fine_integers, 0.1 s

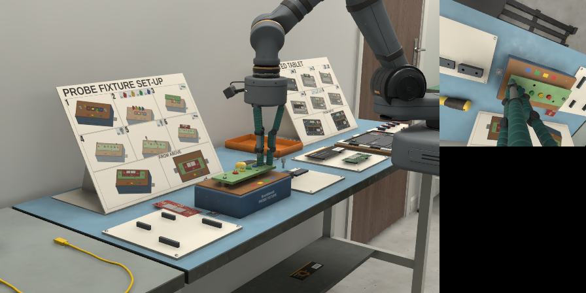R 395 351 86, 0 1 -100, -87 49 0, 14. Base. Camera -336 1474 429, 59 -77 -23, -79 -61 1
39472,35072,8629,-15817,27106,66,1380,0,0,0

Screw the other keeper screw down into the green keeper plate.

39507,35027,8947,-17555,26016,70,1389,1,1,-1
